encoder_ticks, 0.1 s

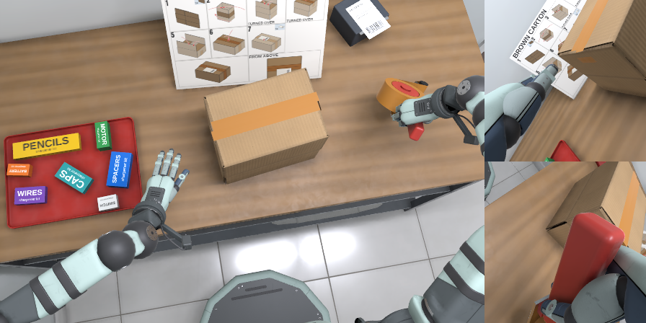R joints 140 34 -9 81 -8 -52 -108, 517 -404 216, 11 -26 -96, 16 96 -24, 13, tips 14 26 104, 17 49 104, 4 54 105, -10 46 100. L joints 109 63 77 137 59 29 -40, 453 177 211, 16 -5 -99, -93 32 -16, 25, tips 47 -87 63, 22 -120 81, 4 -129 86, -15 -121 82. Torso joints 782. Base. Camera 231 59 1222, 25 -5 -97, -18 -98 1
3646,2439,1950,2974,1960,1455,815,13,14,26,104,17,49,104,4,54,105,-10,46,100,3292,2761,2927,3606,2714,2374,1587,25,47,-87,63,22,-120,81,4,-129,86,-15,-121,82,782,0,0,2048

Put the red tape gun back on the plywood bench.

3654,2451,1891,3098,1895,1670,665,0,13,52,93,17,42,102,4,40,98,-10,41,98,3292,2760,2927,3607,2714,2374,1588,25,46,-88,63,22,-121,81,4,-129,86,-15,-121,82,782,0,0,2048
